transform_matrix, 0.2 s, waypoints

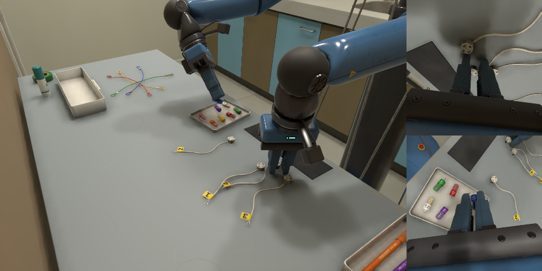R 494 -138 78, -10 65 -75, 64 62 45, 11. L 505 102 17, -10 -14 -98, 83 -55 0, 16. Camera 867 404 408, -43 -70 -57, -85 53 -2
right matrix: -0.760 0.643 -0.098 0.494 0.440 0.619 0.650 -0.138 0.478 0.451 -0.753 0.078; gripper: 0.011
left matrix: 0.542 0.835 -0.097 0.505 0.823 -0.550 -0.144 0.102 -0.173 -0.002 -0.985 0.017; gripper: 0.016

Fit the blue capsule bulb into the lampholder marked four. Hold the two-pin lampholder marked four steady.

right matrix: -0.900 0.434 -0.030 0.489 0.314 0.696 0.646 -0.113 0.301 0.572 -0.763 0.076; gripper: 0.008
left matrix: 0.541 0.835 -0.096 0.505 0.823 -0.550 -0.143 0.103 -0.172 -0.002 -0.985 0.017; gripper: 0.012
